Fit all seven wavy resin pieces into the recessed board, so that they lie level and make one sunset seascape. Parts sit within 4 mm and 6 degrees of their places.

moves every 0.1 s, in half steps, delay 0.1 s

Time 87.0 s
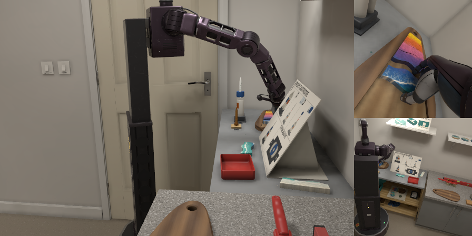C515 R618610645500600502546498589034t512507604i513571606m506537561r492534553l482532547e572516602

R495490495528500485500r500500502
R498490498526500487500l500500501
R499494508517500491500
R501498520l500501501
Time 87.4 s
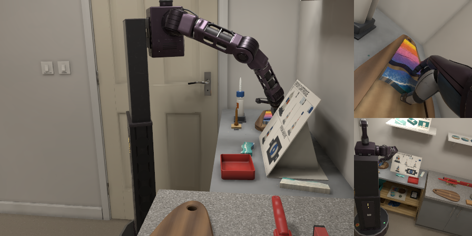C515 R618608645509598519545479587034t512507604i513571606m506536562r492534555l482532549e567522593

R502500524
R502498522
R501498516
R500498514
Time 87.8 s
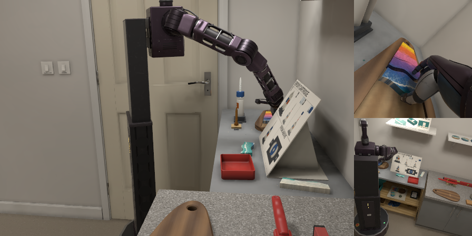C515 R618608649510597520544477587034t512507604i513571606m506536562r492534555l482533550e567522596

R500498510
R499498508t500501500
hold
hold
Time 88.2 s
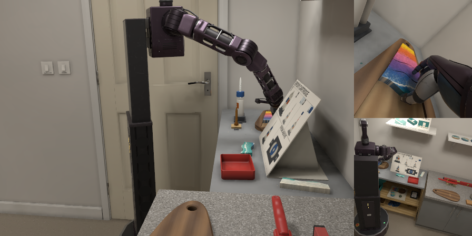C515 R619608651510597520544477587034t512507604i513571606m506536562r492534555l482533550e568523597

hold
hold
R496500501
hold
R496500499
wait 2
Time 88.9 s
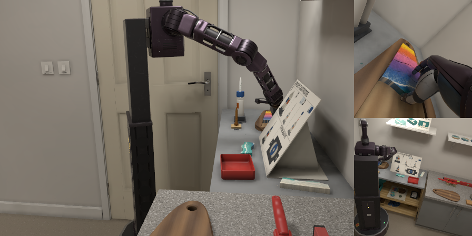C515 R619609650510597520544477587034t512507604i513571606m506536562r492534555l482533550e568523597

hold
R498496498
R497490496
R497474496
R497462496t500496500i500504500
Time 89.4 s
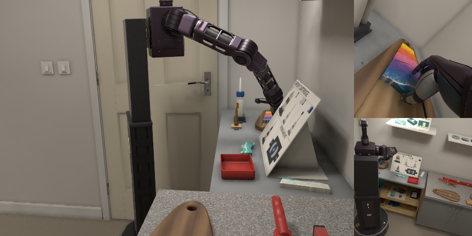C515 R618607650510597520544477587034t512507604i513571606m506536562r492534555l482533550e568521595

R496458490498504500500
R495458483496508501500
R492460467492516501500
R490462453488522502500
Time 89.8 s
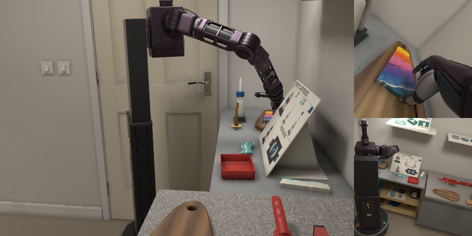C515 R618599647511598518548479585039t512504604i513575606m506536562r492534555l482533550e568513586

R484464444486526502500
R481464438486528502500e468476428
R477460437486530502500e464484431
R474460440485530505500e461482436
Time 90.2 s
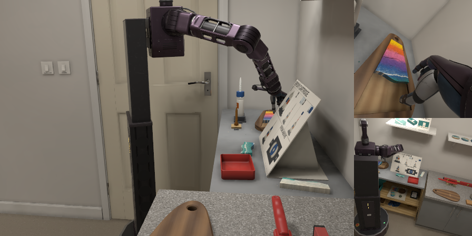C515 R616592635512599508562486577039t512504604i513575606m506536562r492534555l482533550e564508576

R472456444485528505500e464478445
R471458448487526504500e468474453
R473458458488522502500
R475466470490518502500
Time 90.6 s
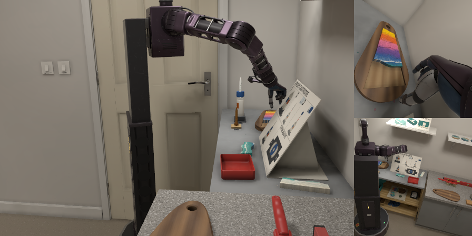C515 R610584623510599495577496564039t512504604i513575606m506536562r492534555l482533550e556504564

R485478484
R493492495498504502500
hold
hold
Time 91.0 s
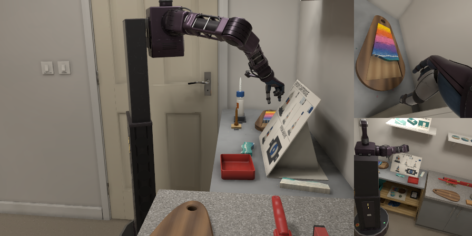C515 R607579618508599490582499557039t512504604i513575606m506536562r492534555l482533550e553501560

hold
hold
B496502505
B486506518
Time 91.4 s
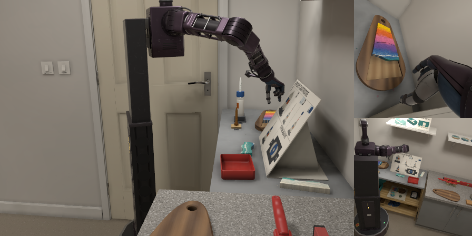C515 R607579618507599490582499557039t512504604i513575606m506536562r492534555l482533550e553501560

B471512536
B458517552
B451519560
B451519560
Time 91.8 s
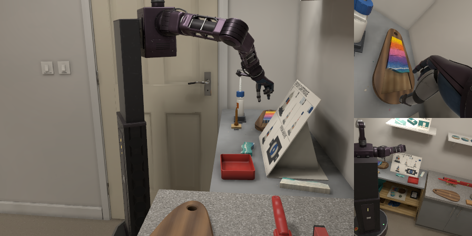C515 R593578640509599491574499568039t512504604i513575606m506536562r492534555l482533550e548501574

B457517553
B470513539
R508504499 B485506520
hold
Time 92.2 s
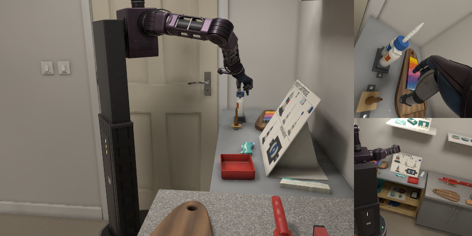C515 R578578656510599492565499576039t512504604i513575606m506536562r492534555l482533550e542501586

hold
hold
hold
hold
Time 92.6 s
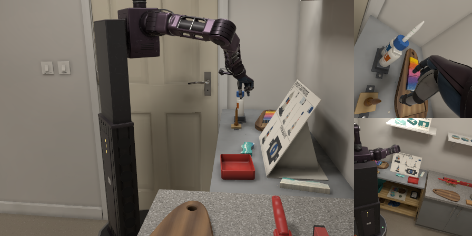C515 R580579655509599493565499576039t512504604i513575606m506536562r492534555l482533550e542501586

hold
hold
hold
R505506481494508499500
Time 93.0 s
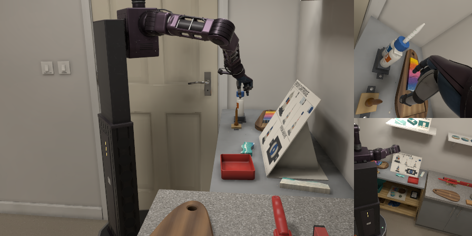C515 R580579655510599493565499576039t512504604i513575606m506536562r492534555l482533550e542501586

R508512462487516498500
R510518441484522499500
R510522427482526499500
R508524417479530497500
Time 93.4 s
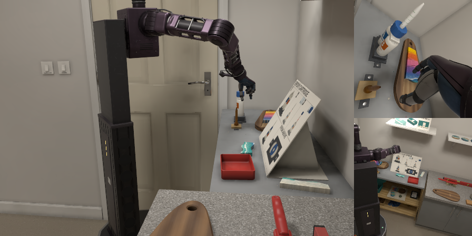C515 R582583644508598481576506565039t512504604i513575606m506536562r492534555l482533550e541502583

R503522412479530495500
R498522407481532495500
R494520404481532495500
R489518402481534495500
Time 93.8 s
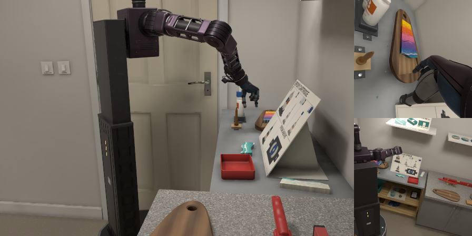C515 R582587623505594466589512545039t512504604i513575606m506536562r492534555l482533550e537503578

R485516401483534493500
R481516402483532493500
R477516400483532493500
R473516399483534493500
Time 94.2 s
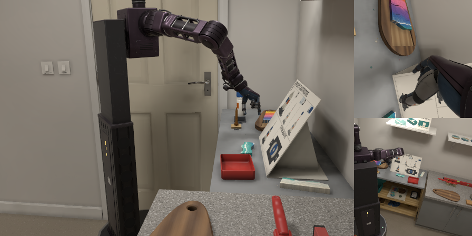C515 R578591602499589454597511521039t512504604i513575606m506536562r492534555l482533550e531504572

R469514400482534491500
R467514402484532491500
R465516402484532491500
R467518412484530491500e493500493
